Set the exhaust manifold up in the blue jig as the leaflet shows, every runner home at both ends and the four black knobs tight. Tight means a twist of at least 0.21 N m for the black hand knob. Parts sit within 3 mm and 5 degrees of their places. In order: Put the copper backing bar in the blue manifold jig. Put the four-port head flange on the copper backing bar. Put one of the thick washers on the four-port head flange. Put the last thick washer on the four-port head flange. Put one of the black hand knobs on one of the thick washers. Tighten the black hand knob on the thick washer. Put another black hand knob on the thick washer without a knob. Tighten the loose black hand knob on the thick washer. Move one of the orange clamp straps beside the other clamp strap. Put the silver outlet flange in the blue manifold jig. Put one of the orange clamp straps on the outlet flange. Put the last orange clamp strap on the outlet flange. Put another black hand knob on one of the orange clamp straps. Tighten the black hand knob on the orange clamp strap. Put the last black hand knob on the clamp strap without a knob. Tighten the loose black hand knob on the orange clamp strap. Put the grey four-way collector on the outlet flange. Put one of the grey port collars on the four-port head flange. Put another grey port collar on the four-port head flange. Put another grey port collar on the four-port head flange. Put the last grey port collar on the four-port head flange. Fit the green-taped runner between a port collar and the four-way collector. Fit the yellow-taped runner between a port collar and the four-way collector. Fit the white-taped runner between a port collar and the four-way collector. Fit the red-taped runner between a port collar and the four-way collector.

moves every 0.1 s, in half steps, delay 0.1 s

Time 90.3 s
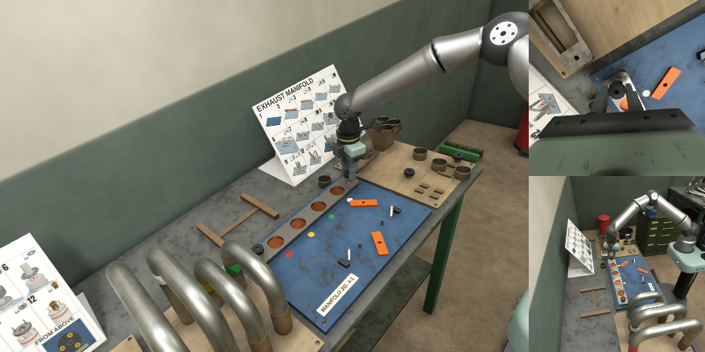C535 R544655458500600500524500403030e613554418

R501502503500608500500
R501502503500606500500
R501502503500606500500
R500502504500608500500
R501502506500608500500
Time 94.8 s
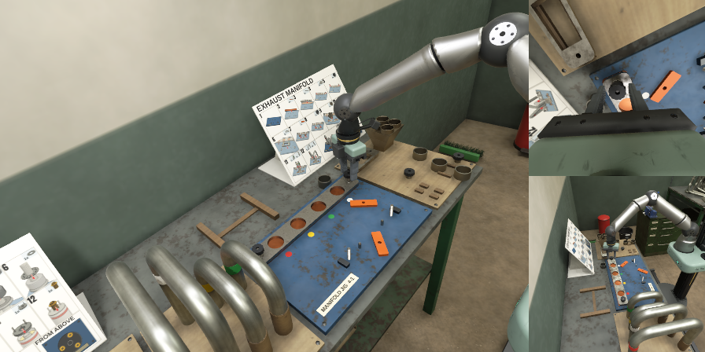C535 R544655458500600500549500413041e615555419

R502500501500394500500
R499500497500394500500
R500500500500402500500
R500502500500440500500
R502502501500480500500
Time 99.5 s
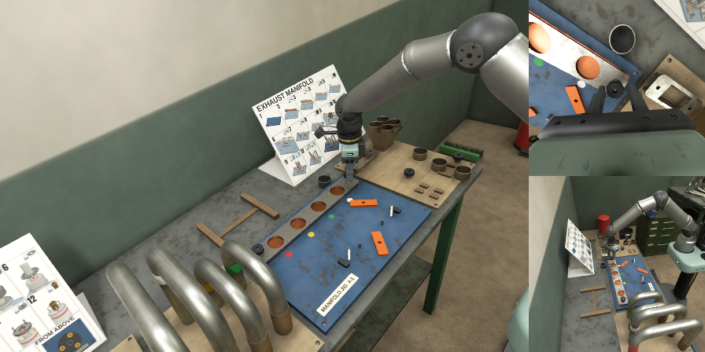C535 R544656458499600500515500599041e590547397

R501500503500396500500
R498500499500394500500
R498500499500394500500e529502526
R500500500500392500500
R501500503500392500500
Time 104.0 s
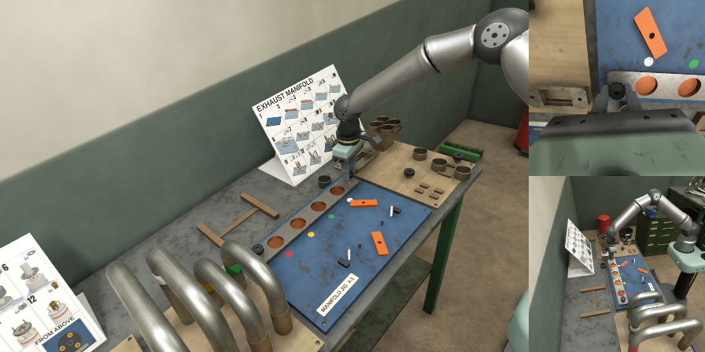C535 R544656458500600500429500429028e606550412

R502498504500608500500
R502498504500606500500
R502498504500606500500
R504498505500608500500
R504498505500608500500
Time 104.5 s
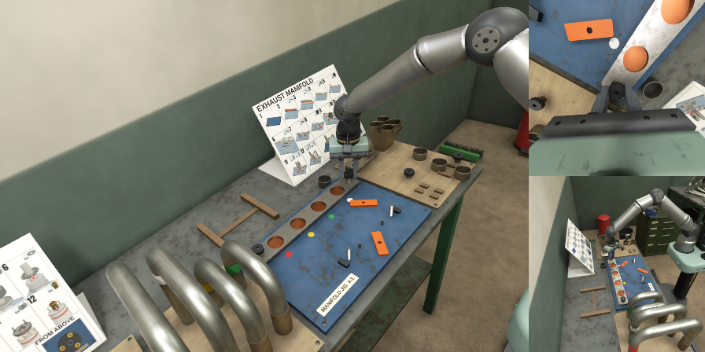C535 R544656457500600500403500524028e600548406

R504498505500606500500e479496481
R505498503500606500500
R505498503498608499500
R505498503498608499500
R505498503498600499500
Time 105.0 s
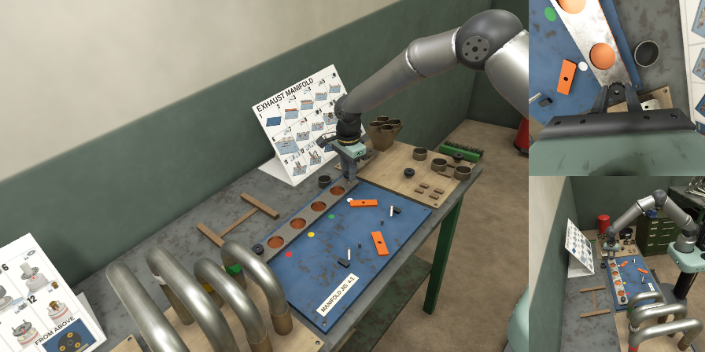C535 R544656458499600500470500595028e593547400

R503498502498562499500
hold
hold
hold
R505498503498500499514
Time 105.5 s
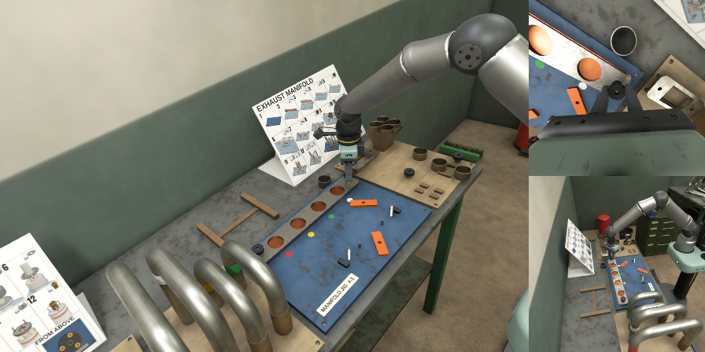C535 R544656458499600500518500598028e589547397

R505498503498500499513
hold
R499500497
R499502497500474500500
R500500500500430500500e521498519
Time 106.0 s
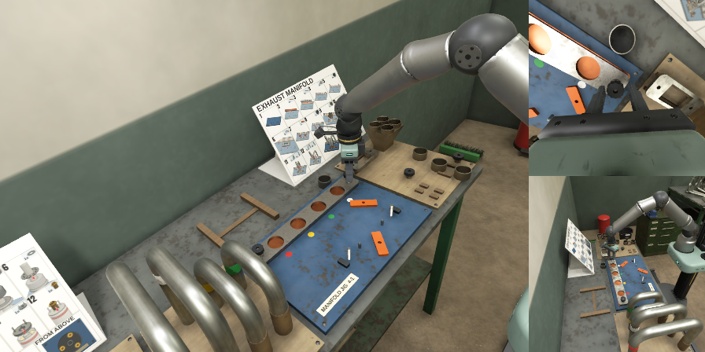C535 R544656458500600500515500599041e589547397

R500500500500402500500
R500500500500394500500
R498500499500394500500
R499500502500394500500
R502500501500394500500
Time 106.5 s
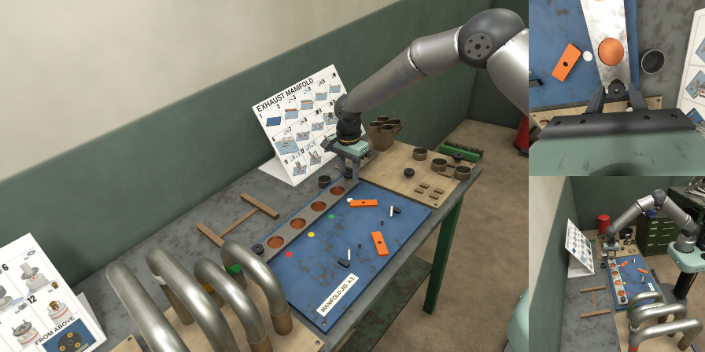C535 R544656458500600500430500571041e595547402

R500500500500394500500e530506527
R500500500500392500500
R499500502500392500500
R498500499500394500500
R500500500500394500500
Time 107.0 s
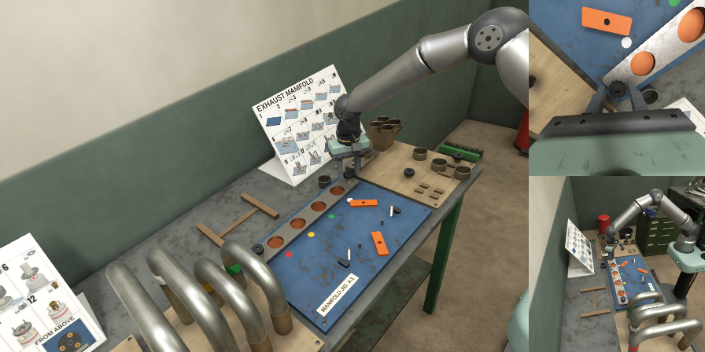C535 R544656458500600500403500476041e603549409

R500500500500394500500
R500500500500394500500e529514526
R500500500500394500500
R500500500500394500500
R498500499500394500500
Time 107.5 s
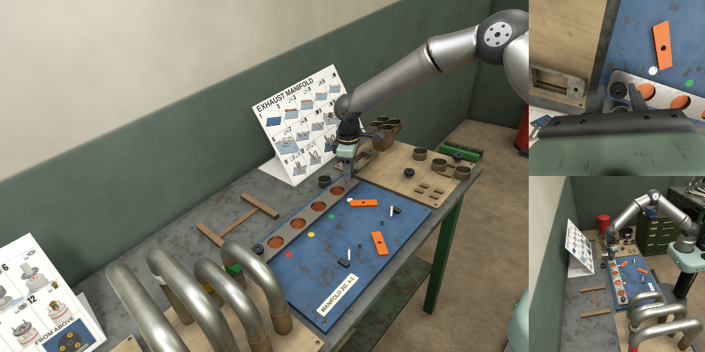C535 R544656458500600500470500405041e610552415

R501500498500394500500
R500502500500394500500
R500500500500394500500e525522524
R500500500500394500500
R501500498500394500500
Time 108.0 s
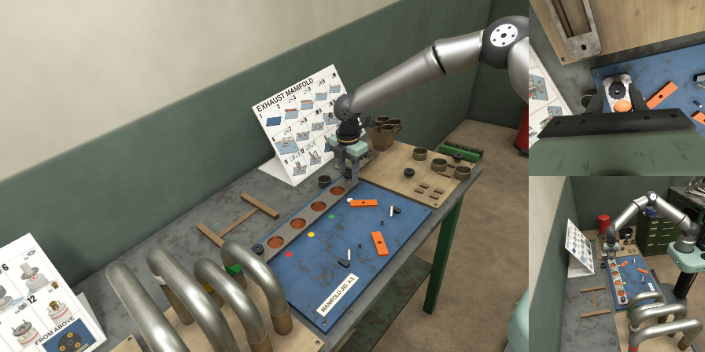C535 R544656458500600500565500424041e616557421

R499500497500392500500
R500500500500394500500
R500502500500418500500
R500502500500462500500
R500502500500490500500
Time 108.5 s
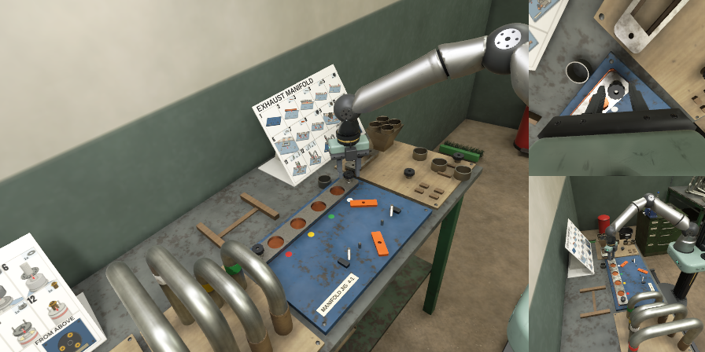C535 R544656458500600500600500502041e621562425

hold
hold
R500500500500502500460
R500500500500502500460e507504504
R500500500500500500467
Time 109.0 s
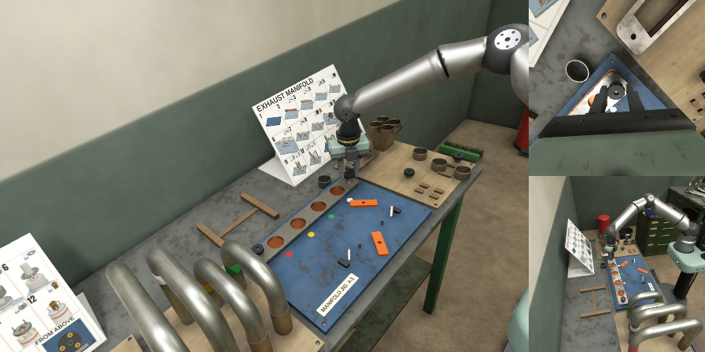C535 R544656458500600500600500503030e621562425

R503500499500500500500
R503500499500508500500
R502500501500546500500
R502500501500586500500
R502500501500604500500
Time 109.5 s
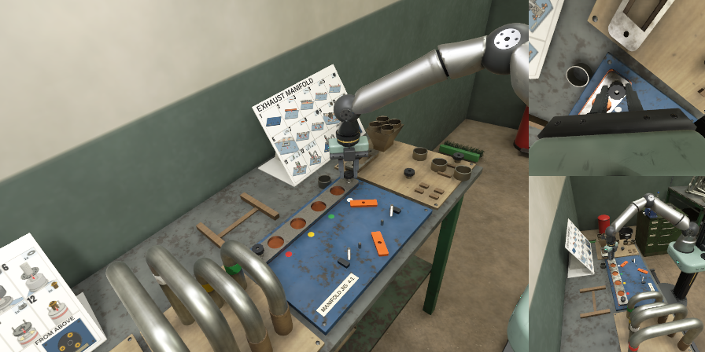C535 R544656458500600500598500480030e620562425

R502500501500608500500
R502500501500608500500e481480481
R502500501500606500500
R501500503500606500500
R501500503501608498500
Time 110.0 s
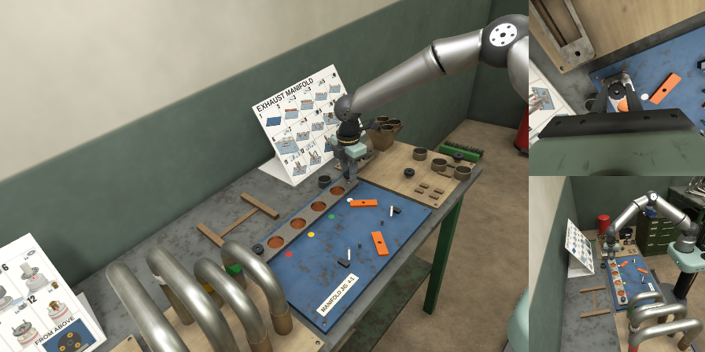C535 R544656458500600500534500406030e615556420

R501500503501608498500e477486480
R501500503500606500500
R501498503500606500500
R501498503500608500500
R502498504500608500500
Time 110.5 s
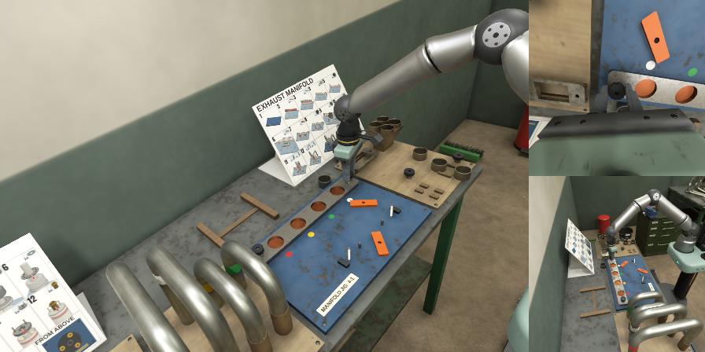C535 R544656458500600500437500422029e608551414

R502498504500606500500
R502498504500606500500
R502498504500608500500e480494482
R502498504500608500500
R504498505500606500500
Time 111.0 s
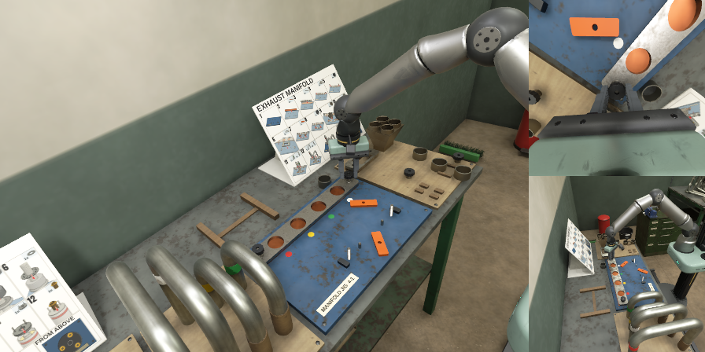C535 R544656457500600500401500514029e601549408

R504498505500606500500
R504498505500608500500
R505498503501608498500
R502498501501606498500
R502498501501608498500
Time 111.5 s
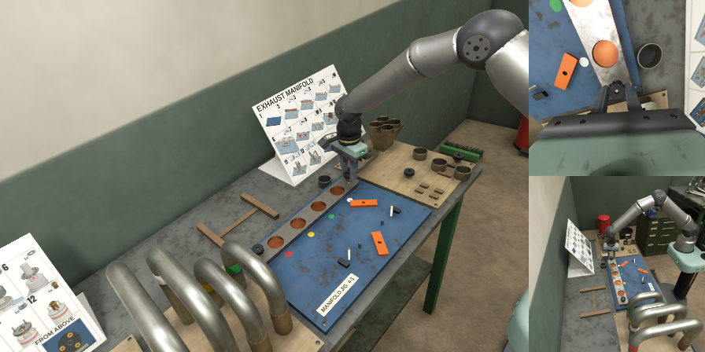C535 R544656458499600500460500592028e594547402

R502498501499600497500e479500481
R501498503498564499500
R501498503500526500500
hold
hold
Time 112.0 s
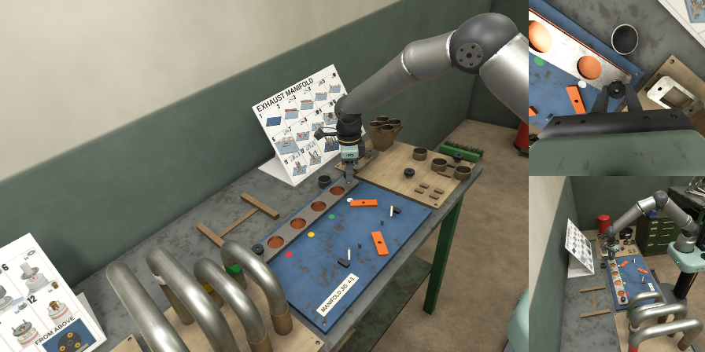C535 R544656458500600500516500599028e590547398

R501498503500504500514
R501498503500504500513
hold
hold
R498498499
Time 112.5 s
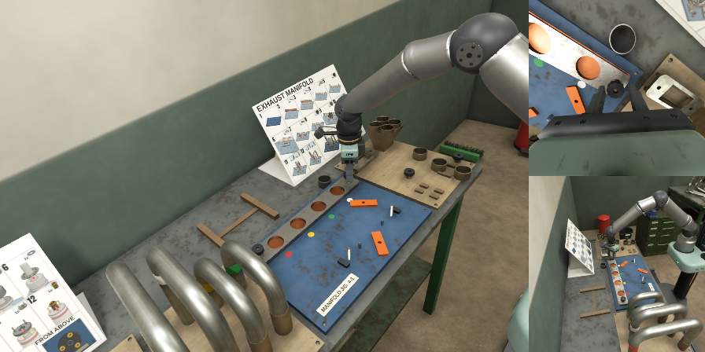C535 R544656458500600500518500598041e590547398

R500484500
R502468494500494500496
R504466464500472500500
R504474431500448500500
R506484411500434500500
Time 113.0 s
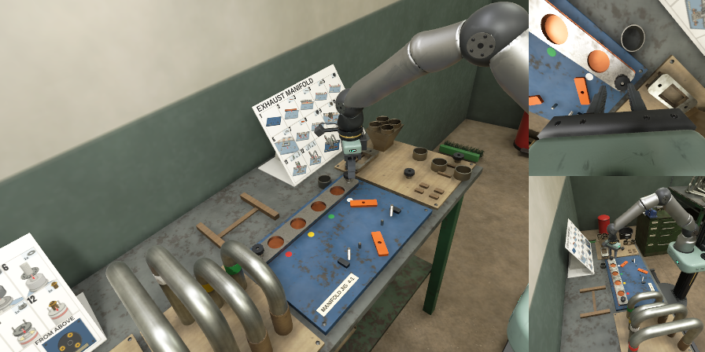C535 R545650453500600500503500600037e592543395

R508492403500426500500
R509500401500424500500
R508504400500424500500
R509508398500424500500
R508512400498426499500
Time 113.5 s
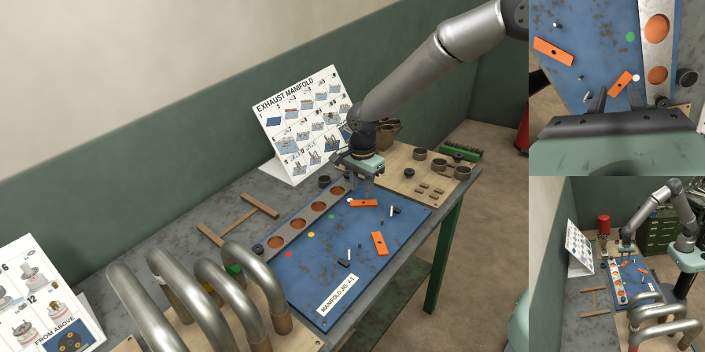C535 R547649426499600500437499578037e599531384

R509516401498426499500
R508520403500426500500e513486484
R508524410500430500500
R506528421498436499500
R504526443498456499500
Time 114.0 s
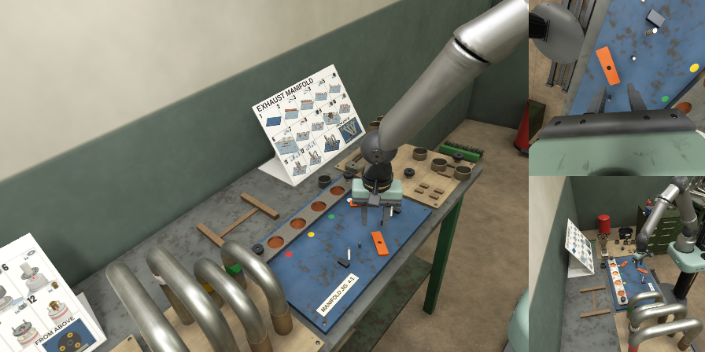C535 R549655399500600500402500518037e603526378

R503522469500476500500
R500514488500490500500
hold
hold
hold
R503510499500500500500
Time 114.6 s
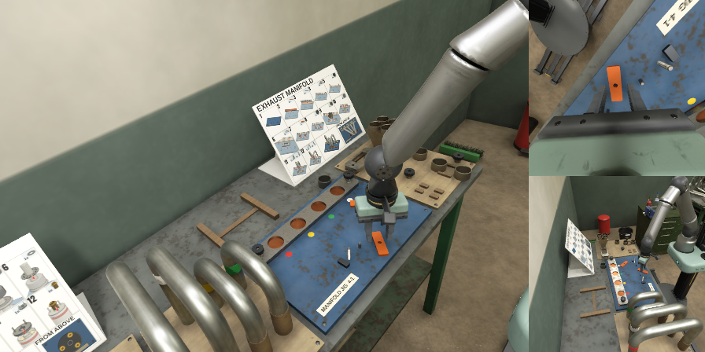C535 R549659393500600500400500502037e601527377

R506520499500498500500
R504522498
R501520498
R500512500
hold
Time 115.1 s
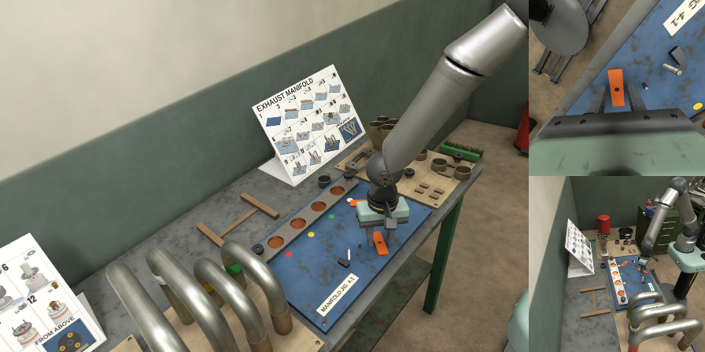C535 R550663393500600500400500501037e598529379

hold
R500500500500500500462
hold
hold
hold
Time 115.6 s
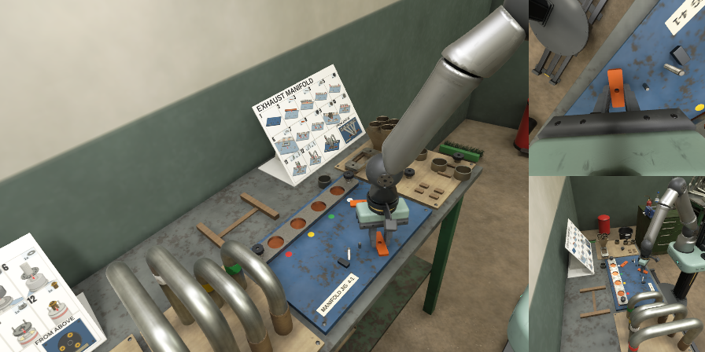C535 R550664393500600500400500501023e598529379

R500494500
R500482500
R500474500
R500476500
R500482500
hold
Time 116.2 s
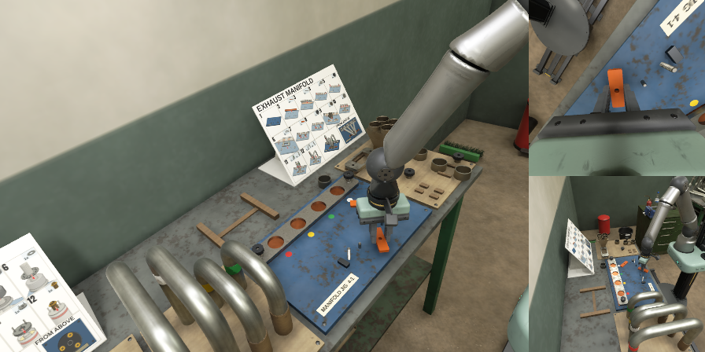C535 R550659393500600500400500501023e601527377

R500498500
hold
hold
R493492510
R484484521
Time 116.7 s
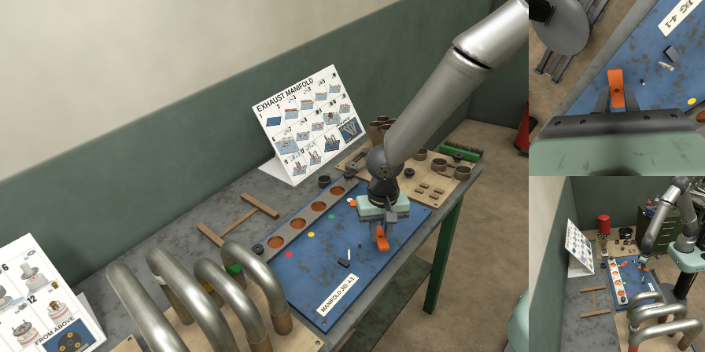C535 R550658393500600500400500501023e601527377

R472484536
R457490551
R449500564
R446510568
R450520563e472544544
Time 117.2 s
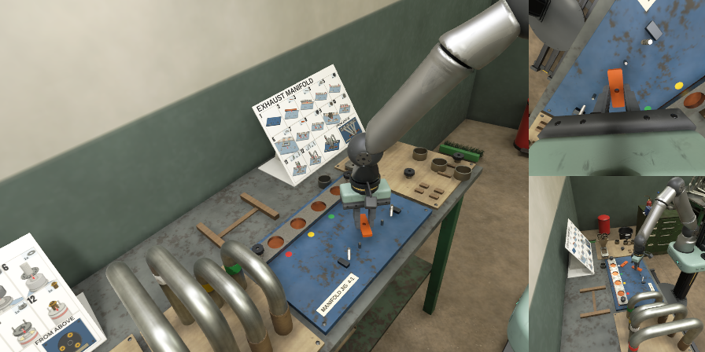C535 R541655404500600500400500501023e598531382

R458526554
R472524536
R482520520
R493518507
R499516502
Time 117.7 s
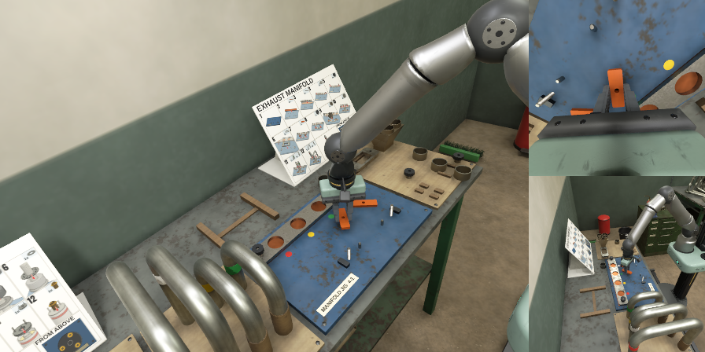C535 R531661417500600500400500501023e592541391

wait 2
R500500500
hold
R500500500500502500515
R500500500500502500511
hold
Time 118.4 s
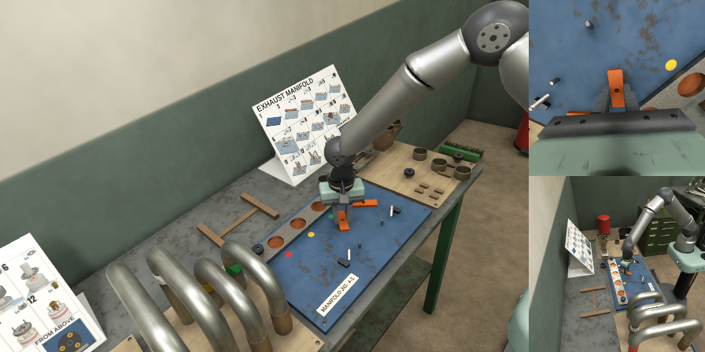C535 R531664417500600500400500501025e591542392

hold
R500498500
R502484501
R503466507500502500538
R512452529500512500500
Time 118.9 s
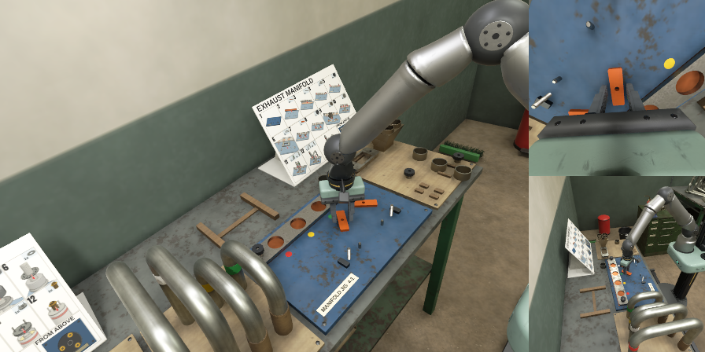C535 R531661417500600500400500502035e591541391

R523446556500522500500
R535448575500528500500
R540456585500530500500
R540466593500530500500
R541476595500530500500
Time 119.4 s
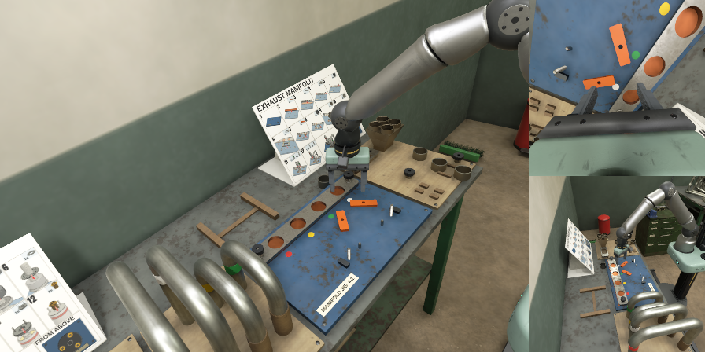C535 R539648435500600500403500525072e599537392

R542486597500530500500
R544492598500530500500e519522541
R544502598500530500500e516528546
R544510598500530500500e509534544
R542518597500530500500e506542547
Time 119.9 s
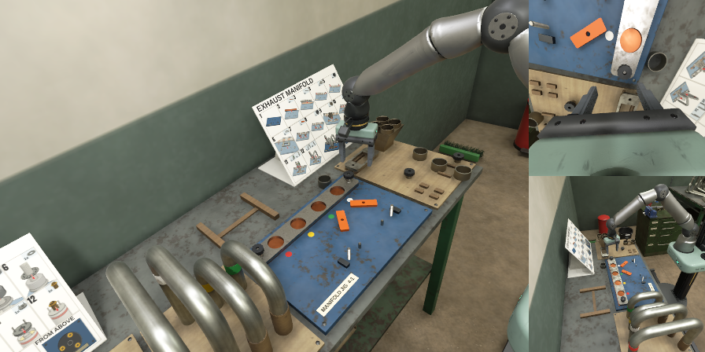C535 R551645462500600500414500552072e604541402

R540526593500530500500e504548548
R538536584502530501500e503552547
R533542571502526501500
R521540549501518498500
R510532525501510498500
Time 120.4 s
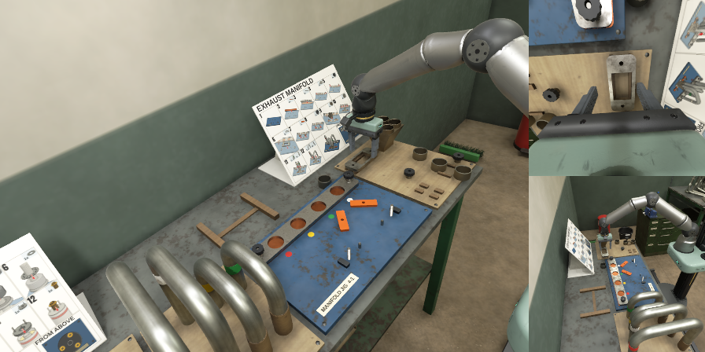C535 R562654485500600499431500573072e605555415

R503516509
R502504504502500501500
R500500500
hold
hold
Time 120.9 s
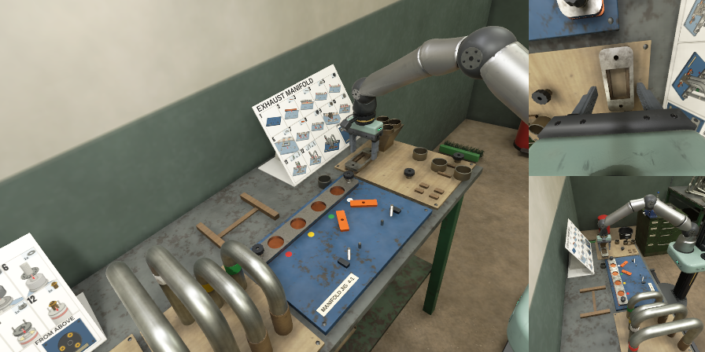C535 R562658487500600500433500574072e605559418

hold
R497512501
R493522503500498500500
R495526504
R499522502
R500512500
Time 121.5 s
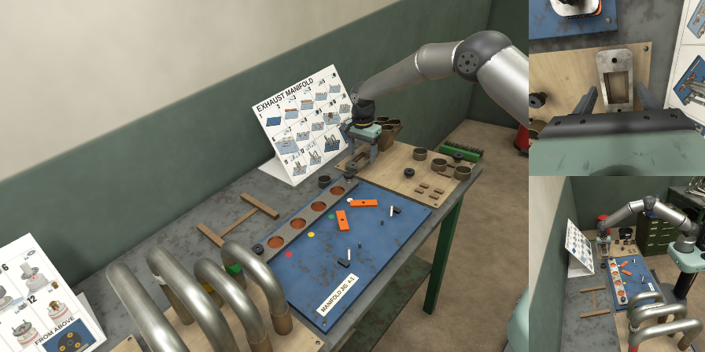C535 R562661487500600500432500574072e604561419

hold
hold
R500500500500500500460
R500500500500500500460
R500500500500500500460
